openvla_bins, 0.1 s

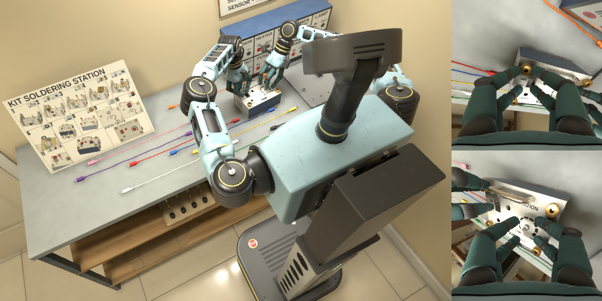R 168 -273 1203, -32 76 56, 66 -24 71, 23, tips 19 -19 131, 19 20 131, -19 20 131, -19 -19 131. L 61 -243 1190, 21 53 82, 64 -71 29, 15, tips 19 14 131, 19 -16 131, -19 -14 131, -19 13 131. Base. Camera 963, -5 -54 -84

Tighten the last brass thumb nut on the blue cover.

128 128 128 128 128 128 100 128 128 128 128 128 128 128 128 128 128 128 128 129 128 128 127 126 125 35 128 130 128 128 128 128 128 128 128 128 127 128 128 128 128
